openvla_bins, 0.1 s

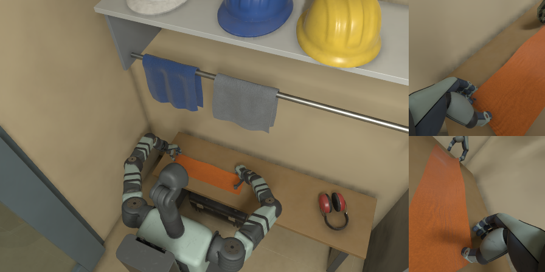R 196 226 1916, 2 49 87, -35 -81 46, 38, tips 13 15 104, 18 65 105, 3 65 105, -11 65 102. L -164 126 2012, 25 81 52, -58 56 -59, 36, tips 12 -15 104, 18 -64 105, 4 -64 106, -10 -63 102. Camera 2149, -8 -60 -80

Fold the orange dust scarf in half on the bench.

128 128 128 128 128 128 144 128 127 128 128 128 128 128 128 128 128 128 128 129 125 130 128 128 128 109 128 128 128 128 128 128 128 128 128 128 127 128
